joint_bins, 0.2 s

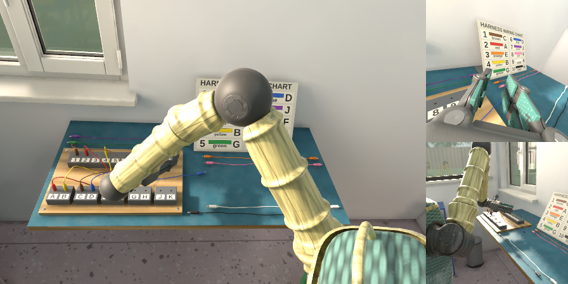R joints 141 1 18 109 -77 -97 -26, 688 -299 154, -2 -97 -23, -100 4 -6, 32. Torso joints 464. Base. Camera 204 245 931, 37 -62 -69, -81 -58 10

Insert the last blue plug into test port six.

123 142 119 124 148 127 135 73 128 128 128 128
